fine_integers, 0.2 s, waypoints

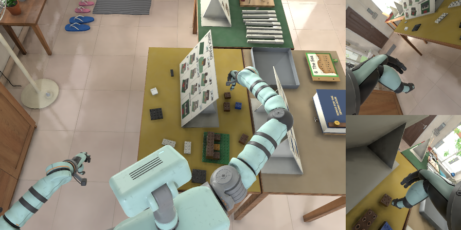R 572 -586 894, 3 10 -99, 92 -38 -1, 44, tips 12 11 105, 18 68 105, 3 68 105. L 447 201 918, 0 0 -100, -82 57 0, 39, tips 12 -13 104, 18 -65 105, 3 -65 105. Base. Camera -78 47 2014, 47 -22 -86, -43 -90 0
57243,-58574,89370,-25603,-17066,-1213,4433,1247,1085,10465,1751,6778,10549,335,6778,10487,44724,20052,91753,14480,-27863,42,3870,1241,-1346,10409,1777,-6460,10496,323,-6492,10513,0,0,0

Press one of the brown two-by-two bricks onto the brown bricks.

57326,-58756,84957,-25651,-17093,-1246,4405,1258,1097,10456,1747,6742,10543,337,6780,10484,44734,20068,91734,14478,-27858,42,3917,1257,-1316,10409,1777,-6514,10495,319,-6565,10544,-2,-9,-1
